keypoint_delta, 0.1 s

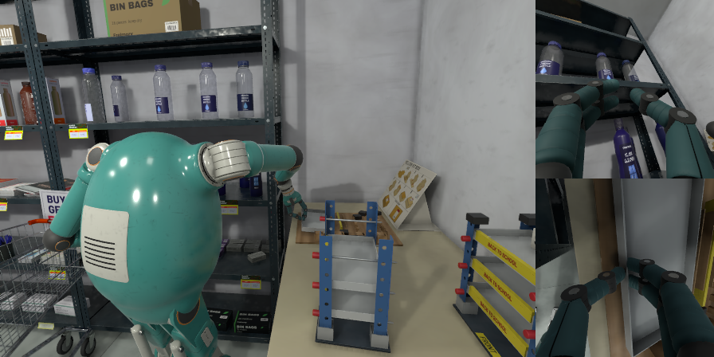R 148 500 1390, 40 90 16, 91 -39 -11, 0, tips 0 -7 145, 12 8 147, -12 6 146. L -434 219 1268, 45 -83 34, 84 26 -47, 13, tips 0 15 145, 12 -15 146, -12 -15 146. Base. Camera 539, -1 21 98, 100 3 0

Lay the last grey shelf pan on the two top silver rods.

R498479500504499499504498499t500520489i500480489m500484492 L500500500t500499500i500500500m500500500 B500500500
